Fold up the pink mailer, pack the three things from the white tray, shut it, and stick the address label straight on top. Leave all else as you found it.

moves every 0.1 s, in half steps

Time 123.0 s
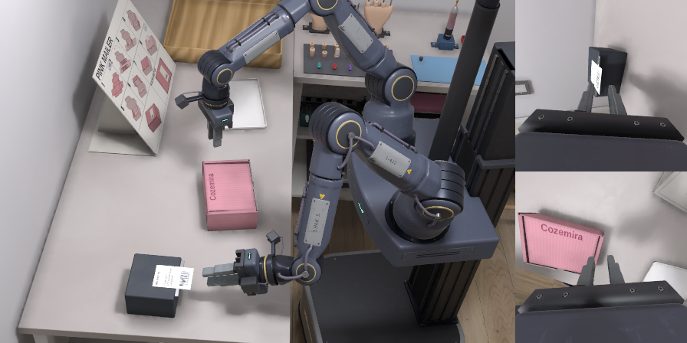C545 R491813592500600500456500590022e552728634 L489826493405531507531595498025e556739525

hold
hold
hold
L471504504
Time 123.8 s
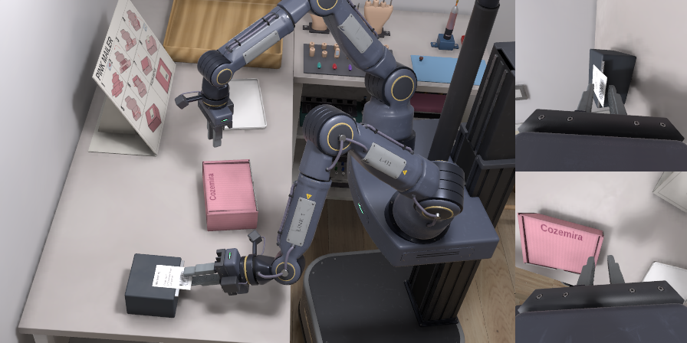C545 R491813592500600500456500590022e552728634 L478827494405531507531595498025e553743528

L492498501
hold
hold
hold
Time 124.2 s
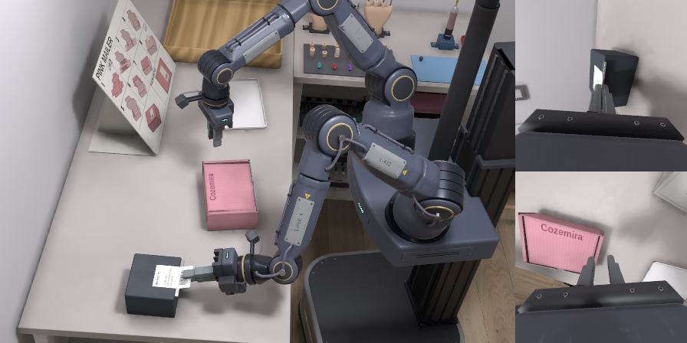C545 R491813592500600500456500590022e552727634 L477827494405531507531595498000e552743528

hold
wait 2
L503490500
L504480501
L507468501
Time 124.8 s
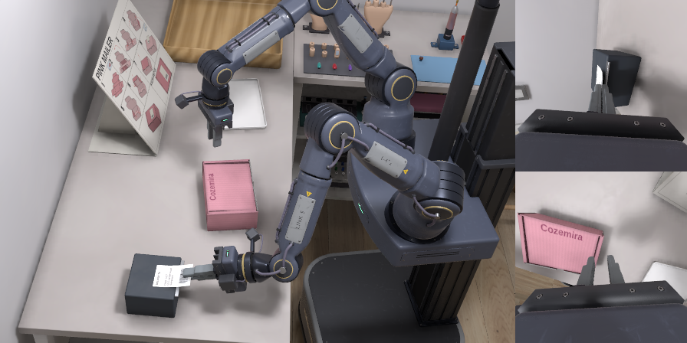C545 R491813592500600500456500590022e552728634 L478825494405531507531595498000e553742528

L512460502
L526444516
L544434538
L552450566500498500500
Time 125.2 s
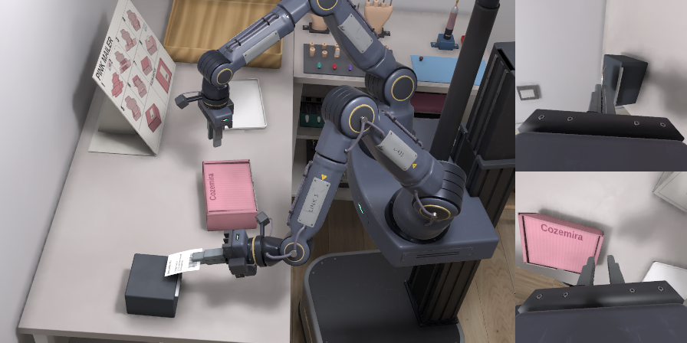C545 R491813592500600500456500590022e552728634 L484814499405531507531595498000e562732530

L552476589499496502500
L549494602500492500500e535474578
L547498603500492500500
L549498605500492500500
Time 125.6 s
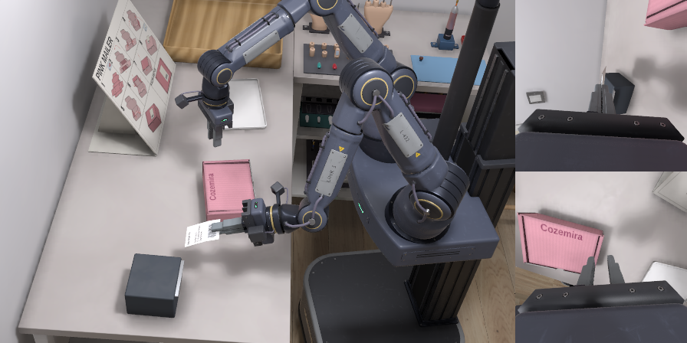C545 R491813592500600500456500590022e552728634 L493812519405531502531595500000e570725544

L549498605500492500500
L549500602500492500500
L549500602500492500500
L546500602500490500500
